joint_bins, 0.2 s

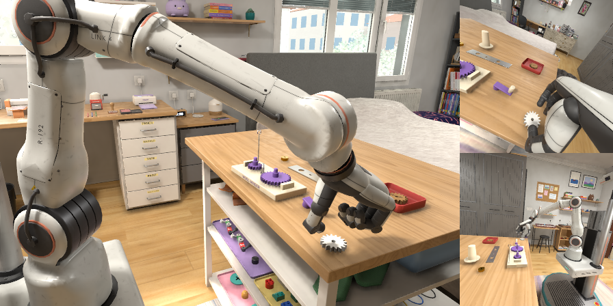R joints 40 5 111 29 56 -69, 548 -223 46, 2 26 -97, 99 -11 0, 32, tips 22 30 159, 22 104 161, 9 62 105, -14 57 93, -30 56 84. Torso joints 290. Base. Camera 89 -616 393, 46 83 -32, 88 -48 0

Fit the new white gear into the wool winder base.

128 137 125 131 132 111 60 128 128 128 128 128 128 128 128 128 128 128 128 128 128 128 128 128 128 128
